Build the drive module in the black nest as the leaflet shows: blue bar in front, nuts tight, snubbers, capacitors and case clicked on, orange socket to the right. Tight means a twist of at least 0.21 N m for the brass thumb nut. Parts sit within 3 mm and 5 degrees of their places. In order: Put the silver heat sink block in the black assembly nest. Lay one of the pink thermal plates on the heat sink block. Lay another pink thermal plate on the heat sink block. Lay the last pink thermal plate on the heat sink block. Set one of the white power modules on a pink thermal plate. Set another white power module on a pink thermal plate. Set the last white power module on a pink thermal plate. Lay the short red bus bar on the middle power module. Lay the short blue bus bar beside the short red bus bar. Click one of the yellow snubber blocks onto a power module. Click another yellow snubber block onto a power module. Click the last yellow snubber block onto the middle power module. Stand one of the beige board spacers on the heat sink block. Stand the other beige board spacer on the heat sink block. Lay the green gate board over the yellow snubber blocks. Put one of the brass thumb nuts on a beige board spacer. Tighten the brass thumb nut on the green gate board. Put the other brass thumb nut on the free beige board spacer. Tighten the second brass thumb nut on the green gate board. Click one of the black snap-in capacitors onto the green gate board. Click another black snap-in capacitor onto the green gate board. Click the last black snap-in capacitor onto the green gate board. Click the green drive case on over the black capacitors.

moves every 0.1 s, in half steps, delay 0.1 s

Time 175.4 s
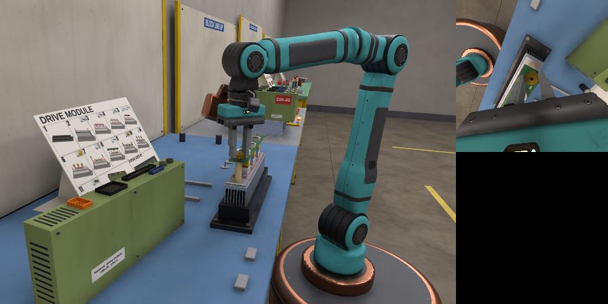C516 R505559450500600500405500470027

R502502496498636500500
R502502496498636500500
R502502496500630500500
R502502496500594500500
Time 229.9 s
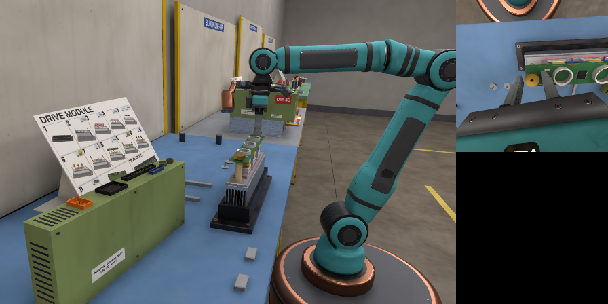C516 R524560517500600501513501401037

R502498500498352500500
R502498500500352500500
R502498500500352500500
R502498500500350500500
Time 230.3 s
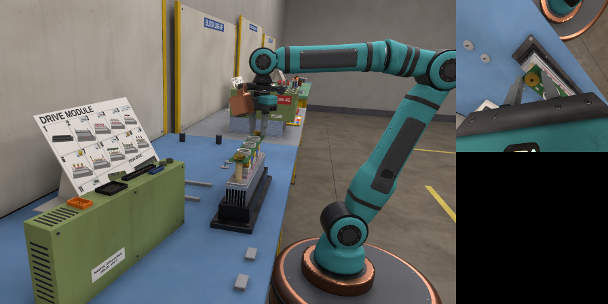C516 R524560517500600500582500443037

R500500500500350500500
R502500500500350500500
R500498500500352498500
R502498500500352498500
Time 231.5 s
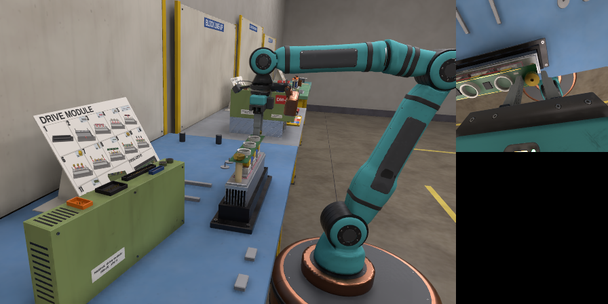C516 R524560517500600500526500597037

hold
R500500500500548500481
R500500500500594500500
R500500500500634500500
R500500500500646500500
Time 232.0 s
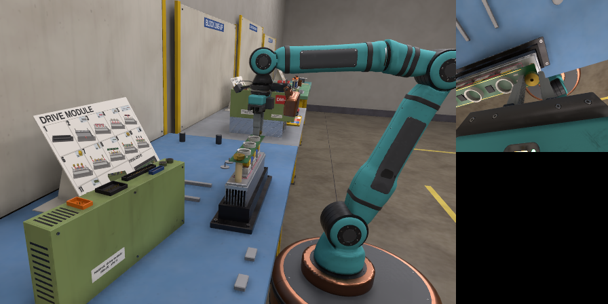C516 R524560517500600500552500585027

R502500500500648500500
R502500500500648500500
R502500500500650500500
R502500500500650500500
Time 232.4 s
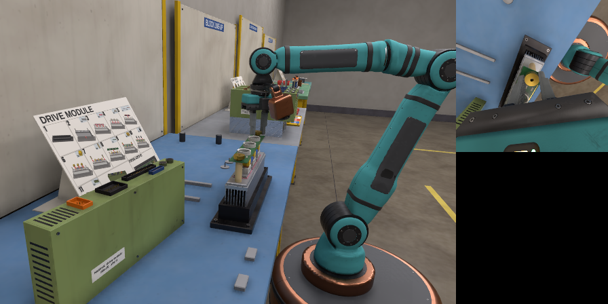C516 R524560517500600500598500520027

R502500500500650500500
R502500500500648500500
R502500500500648500500
R502500500500650500500
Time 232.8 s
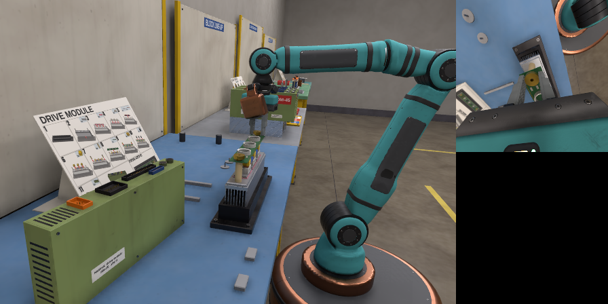C516 R523560517500600500580500440027

R502500500500650500500
R502500500500650500500
R502500500500650500500
R502500500500650500500
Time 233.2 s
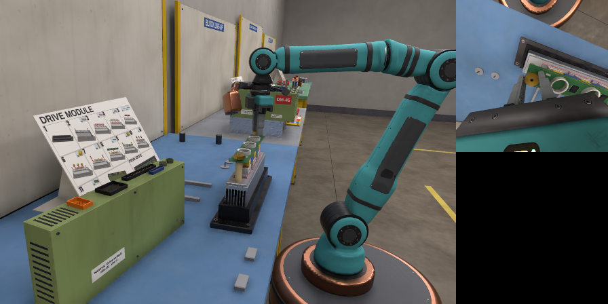C516 R523560517500600500520500402027

R502500500500648500500
R502500500500648500500
R502500500500648500500
R502500500500650500500
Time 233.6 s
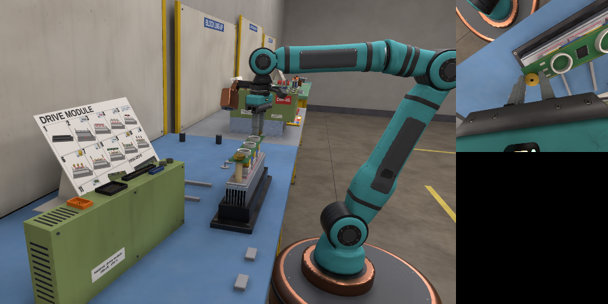C516 R523560517500600500433500426027

R502500500500650500500
R502500500500650500500
R502500500500650500500
R502500500500650500500
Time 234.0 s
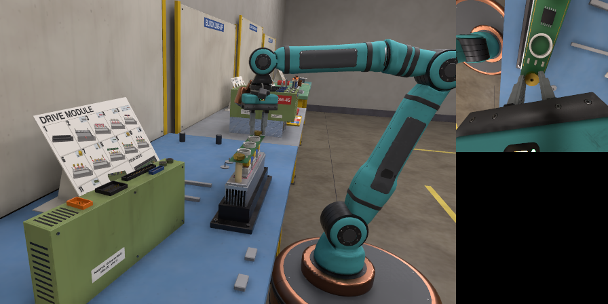C516 R524560517500600500400500500027

R502500500500650500500
R502500500500648500500
R502500500500648500500
R500500500500642500500
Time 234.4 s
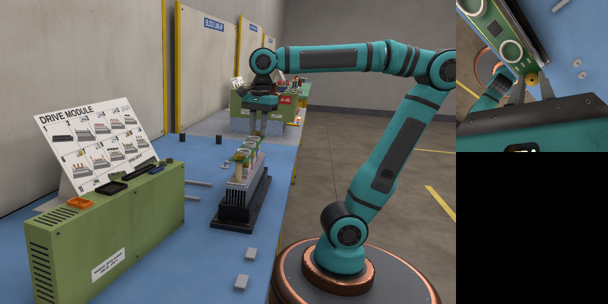C516 R524560517500600500433500574027

R500500500500604500500
hold
hold
hold
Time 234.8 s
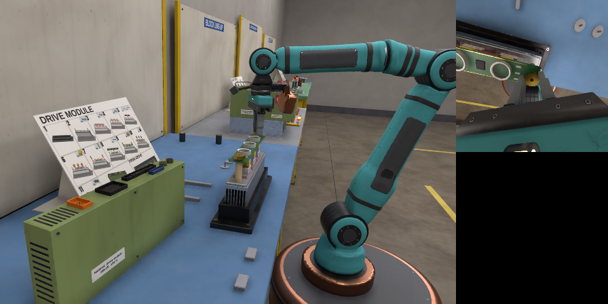C516 R524560517500600500482500598027

hold
hold
R500500500500454500514
R500500500500408500510
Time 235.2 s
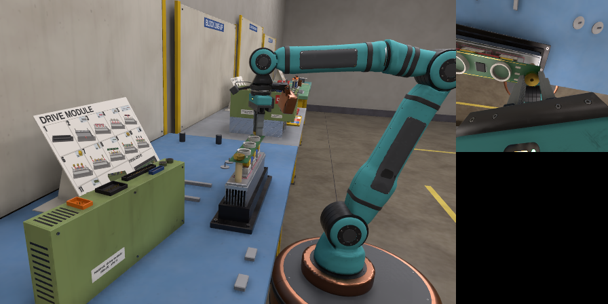C516 R524560517500600500479500598041

R502500500500368500500
R502498500500354500500
R502498500500352500500
R502498500500352500500
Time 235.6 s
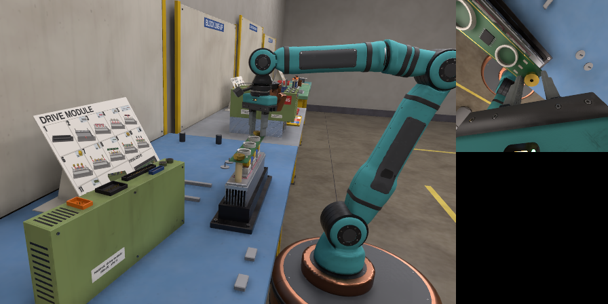C516 R523560518501600500418501557037

R502498498500352502500
R502498498500350502500
R502498498500350502500
R502498500500350502500
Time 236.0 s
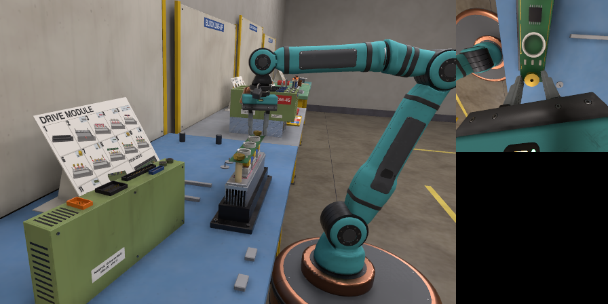C516 R524560517500600500403500477037

R502498500500352500500
R502498500500352500500
R502498500500352500500
R502498500500350502500
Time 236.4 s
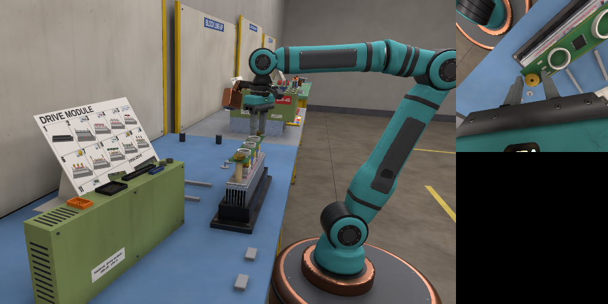C516 R524560517501600500451501413037

R502498500500350502500
R502498500500350500500
R500500500500352500500
R500500500500352500500
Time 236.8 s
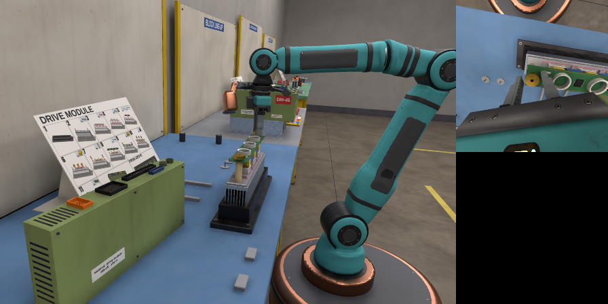C516 R524560517500600501532501405037

R500498500498352500500
R502498500498350500500
R502498500500350498500
R502498500500352500500
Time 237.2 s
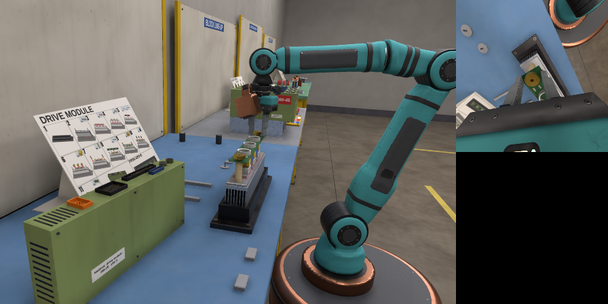C516 R524560517500600500592500460037

R502498500500352500500
R502498500500352500500
R502498500500350498500
R500498500500350498500
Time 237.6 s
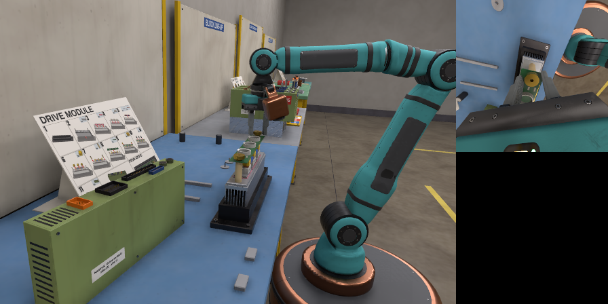C516 R524560518500600500591500541037

R500498500500352500500
R500500498500360500500
R502500498500398500500
R502498498502442500500
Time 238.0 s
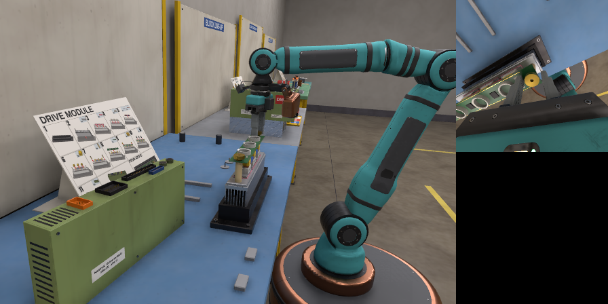C516 R524561517500600500536500593037

R502498500
hold
R502498500500500500500
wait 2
R500498500500546500481
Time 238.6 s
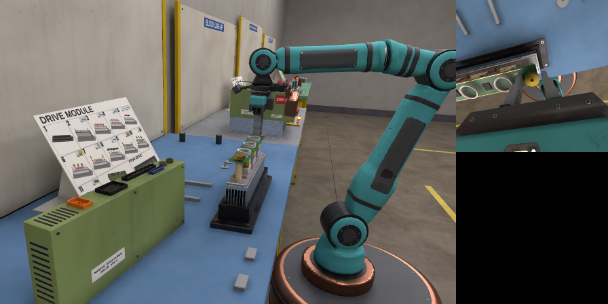C516 R524560517500600500527500596037

R502500500500592500500
R502500500500632500500
R502500500500646500500
R502500500500648500500
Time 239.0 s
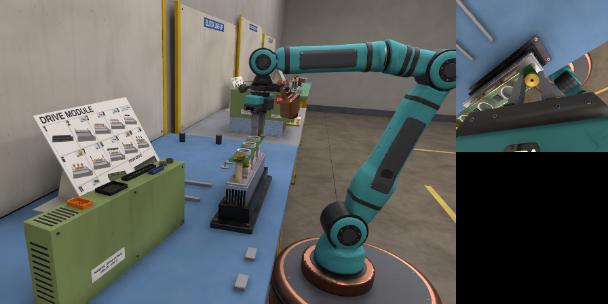C516 R524560517500600500576500565027

R502500500500650500500
R502500500500648500500
R502500500500650500500
R502500500500648500500
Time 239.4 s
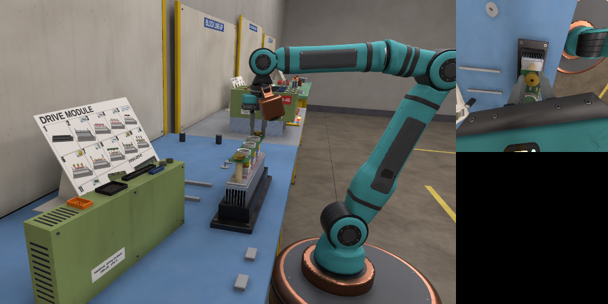C516 R524560517500600500599500488027

R502500500500650500500
R502500500500648500500
R502500500500648500500
R502500500500648500500
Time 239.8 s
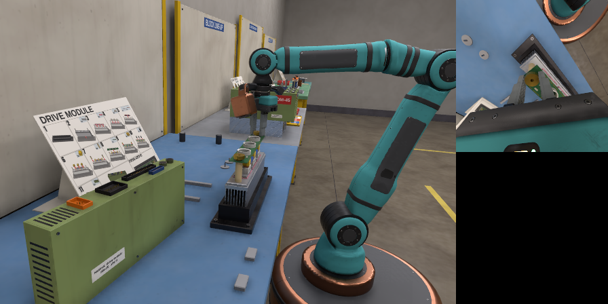C516 R524560517500600500558500418027

R502500500500650500500
R502500500500650500500
R502500500500650500500
R502500500500648500500
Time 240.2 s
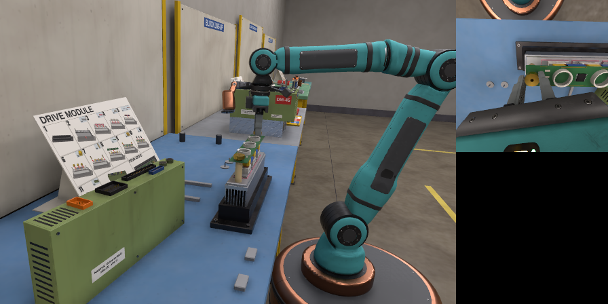C516 R524561517500600500478500402027

R502500500500648500500
R502500500500648500500
R502500500500650500500
R502500500500650500500
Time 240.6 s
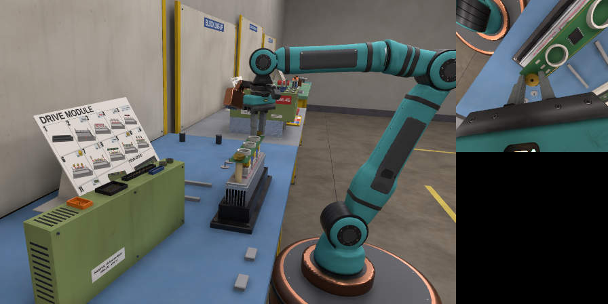C516 R524561517500600500413500450027

R502500500500650500500
R502500500500648500500
R502500500500648500500
R502500500500648500500
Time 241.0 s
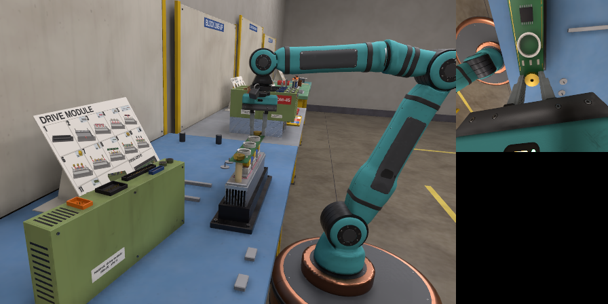C516 R524561517500600500405500531027

R502500500500648500500
R502500500500648500500
R502500500500642500500
R502500500500604500500
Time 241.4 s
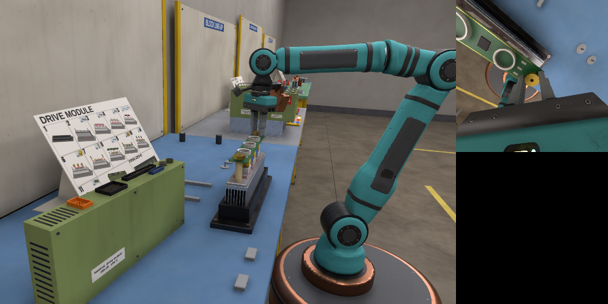C516 R524561517500600500458500591027

hold
hold
hold
hold
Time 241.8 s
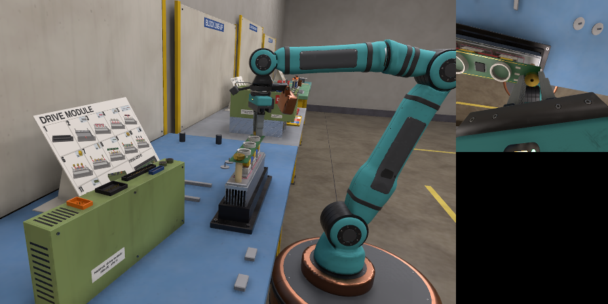C516 R524561517500600500482500598027

hold
R502500500500454500514
R502500500500408500510
R502500500500368500500
R500498500500354500500
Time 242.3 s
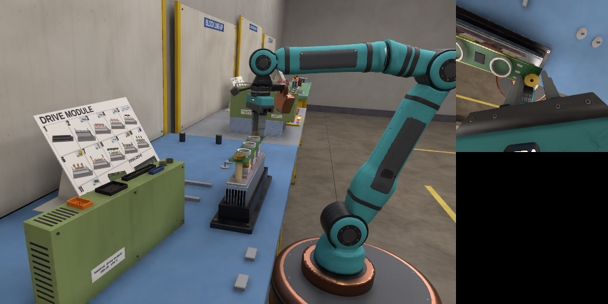C516 R524561517500600500447500585037

R500498500500352500500
R500498500500352500500
R502498500500352500500
R502498498500350502500
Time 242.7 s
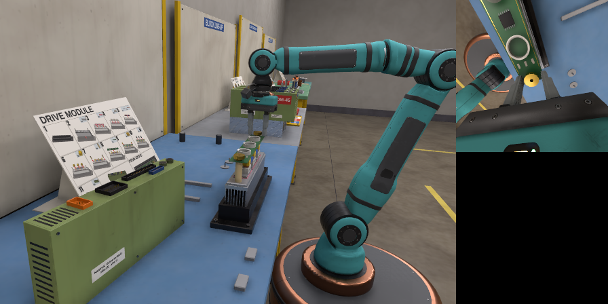C516 R523561518501600500402501518037

R502498498500350502500
R502498498500350502500
R502498500500352500500
R502498500500352500500
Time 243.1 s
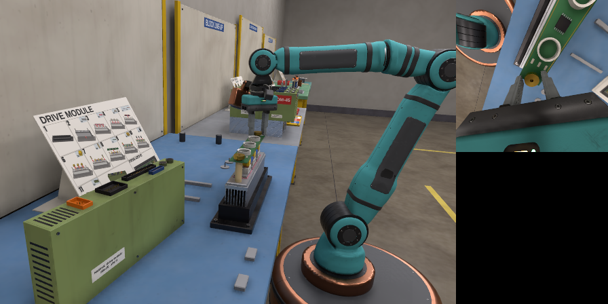C516 R523561517500600500421500439037

R502498500500352500500
R502498500500352500500
R502498500500352500500
R502498500498350500500
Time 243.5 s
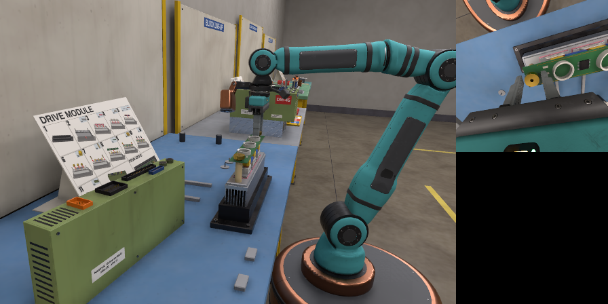C516 R524561517501600501491501400037

R502500500498350500500
R502500500498350500500
R502500500500352500500
R500498500500352500500
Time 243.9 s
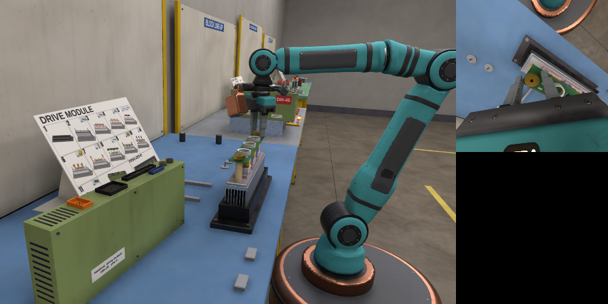C516 R524561517500600500568500427037

R500498500500352500500
R500498500500352500500
R502498500500352500500
R502498500500352500500
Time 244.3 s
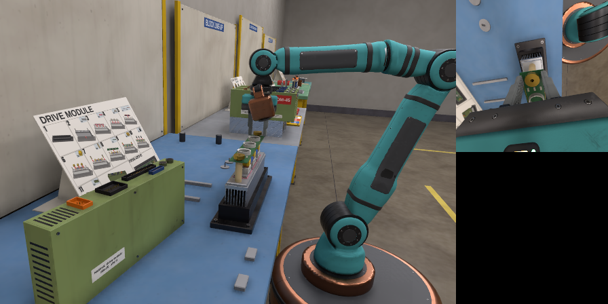C516 R523561517500600500600500501037

R502498500500350498500
R502498500500350498500
R502498500500350498500
R500498500500360500500
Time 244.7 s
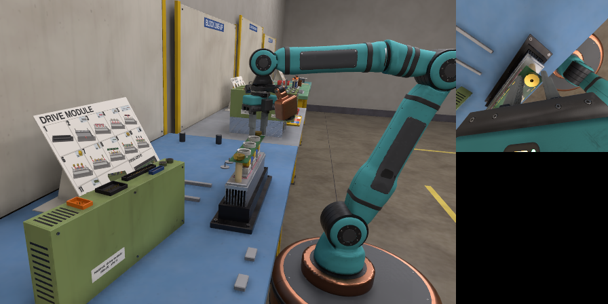C516 R524561518500600500566500575037

R500498498500398500500
R500498498500442500500
hold
R502498500
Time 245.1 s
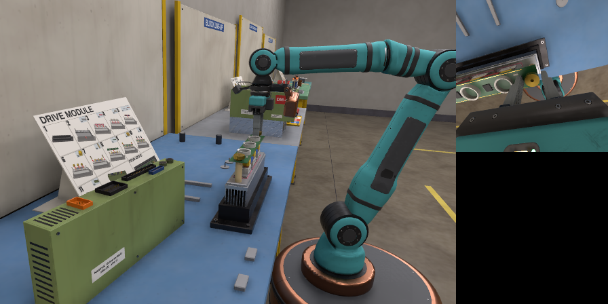C516 R523561517500600500527500596037

hold
hold
R502500500500546500481
R502500500500590500500
R502500500500628500500
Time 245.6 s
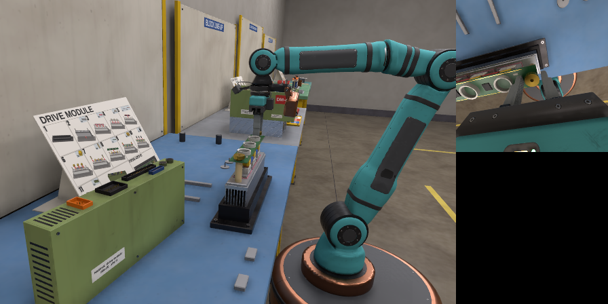C516 R523561517500600500536500593027

R502500500500640500500
R502500500500642500500
R502500500500642500500
R502500500500642500500
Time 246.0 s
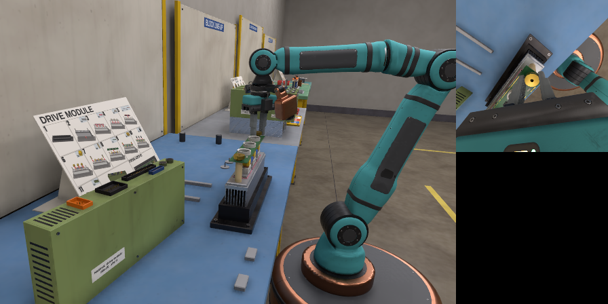C516 R524561517500600500591500542027

R502500500500642500500
R502500500500644500500
R502500500500644500500
R502500500500644500500
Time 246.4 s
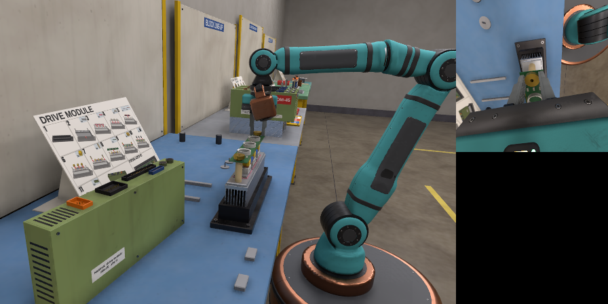C516 R524561517500600500593500464027

R502500500500642500500
R502500500500642500500
R502500500500642500500
R502500500500644500500
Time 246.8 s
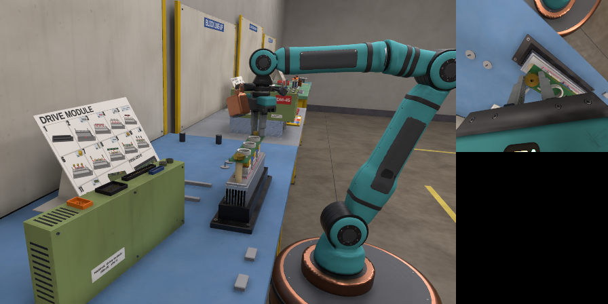C516 R524561517500600500540500408027

R502500500500644500500
R500500500500644500500
R500500500500638500500
R500500500500618500500
